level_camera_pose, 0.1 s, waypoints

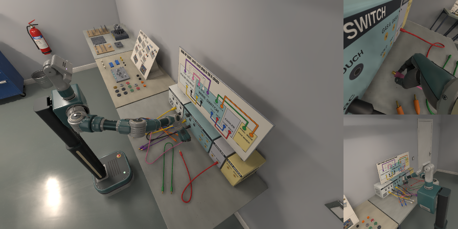R 137 1082 680, 28 94 18, 45 4 -89, 7, tips 15 31 125, 16 60 126, 6 46 62, -10 44 56, -23 42 51. Base. Camera 1979, 0 76 65, 100 -1 0
R534770420528594518545504411007t500500500i500500500m500500500r500500500l500500500 B500500500

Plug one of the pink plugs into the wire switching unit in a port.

R534774420525595521545509411000t501522492i504478491m500500499
